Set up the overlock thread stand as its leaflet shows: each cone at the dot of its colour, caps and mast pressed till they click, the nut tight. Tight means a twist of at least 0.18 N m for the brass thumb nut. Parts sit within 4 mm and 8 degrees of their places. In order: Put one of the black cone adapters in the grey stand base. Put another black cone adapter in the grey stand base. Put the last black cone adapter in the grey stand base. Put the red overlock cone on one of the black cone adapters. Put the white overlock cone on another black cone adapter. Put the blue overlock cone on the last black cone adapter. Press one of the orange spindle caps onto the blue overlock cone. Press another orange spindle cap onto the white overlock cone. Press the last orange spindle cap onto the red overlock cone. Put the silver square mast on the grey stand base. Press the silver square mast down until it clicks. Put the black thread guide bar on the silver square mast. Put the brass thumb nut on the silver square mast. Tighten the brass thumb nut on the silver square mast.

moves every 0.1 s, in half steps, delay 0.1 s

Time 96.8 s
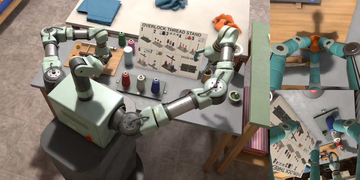C554 R585756479473596512409478466067t500459647i536521647m464521647e579715407 L448812537500600501595500531015t500515647i514492648m486491648e376750525

L609438434
L609438434
L609438434499500498500
L611440432
L611442432
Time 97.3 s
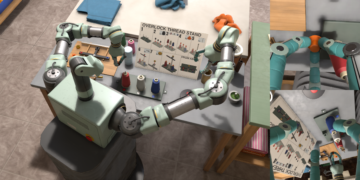C554 R585756479473596512409478466067t500459647i536521647m464521647e579715406 L472800523500600500595500531015t500515647i514492648m486491648e399746529

L613452429
L615462428
L617470427e634492470
L618476428
L618480428
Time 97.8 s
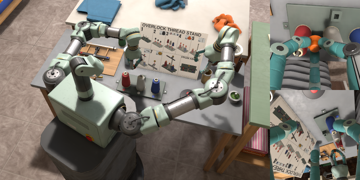C554 R586756479473596512409478466067t500459647i536521647m464521647e579715406 L496791508500600500595500531015t500515646i514492648m486491648e426740527

L618486428
L615494430
L608500432
L588502444
L564502459
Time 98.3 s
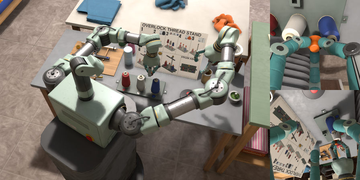C554 R586756479473596512409478466067t500459647i536521647m464521647e579715406 L521790493500600500595500531015t500515646i514492648m486491648e452738515

L535500476
hold
hold
hold
hold
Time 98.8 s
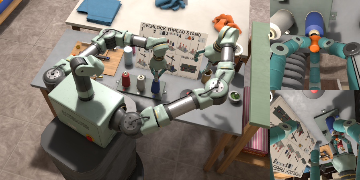C554 R585756479473596512409478466067t500459647i536521647m464521647e579715406 L528790489500600500595500531015t500515646i514492648m486491648e461738509

hold
hold
L496498500
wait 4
L497502499499500503500
L497506499497500507500
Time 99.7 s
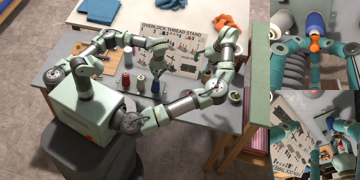C554 R586756479473596512409478466067t500459647i536521647m464521647e579715406 L528790489500600500595500531015t500515646i514492648m486491648e460738510

L497510499497500507500
L497512499497500507500
L497512499
L497512499
L497512499
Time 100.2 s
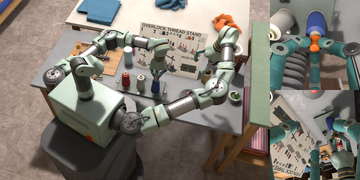C554 R586756479473596512409478466067t500459647i536521647m464521647e579715406 L528793489496600498595504531015t500515646i514492648m486491648e462739508

L497512499
L497512499
L497512499
L496512500e505520497
L496514500
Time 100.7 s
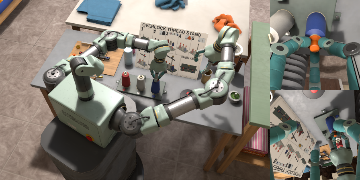C554 R586756479473596512409478466067t500459647i536521647m464521647e579715406 L528795489496600498595504531015t500515646i514492648m486491648e462741508

L496518500
L497496499
hold
hold
hold
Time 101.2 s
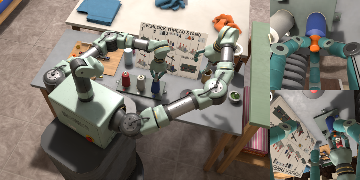C554 R586756479473596512409478466067t500459647i536521647m464521647e578716407 L528796489496600498595505531016t500515646i514492648m486491648e462742508

hold
hold
L497494499
L497490499
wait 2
Lt500475484m532519473
